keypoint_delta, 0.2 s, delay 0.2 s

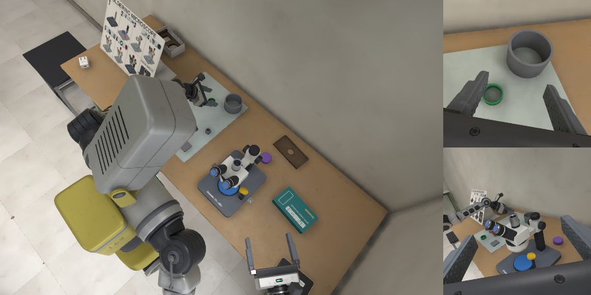R 191 810 98, -13 7 99, 99 1 12, 110. L 29 1066 770, 72 64 28, 34 3 -94, 73. Base. Camera 1170, 6 90 43, 100 -7 0

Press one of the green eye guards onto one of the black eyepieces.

R500500500 L491528522507493526484498516 B500500500
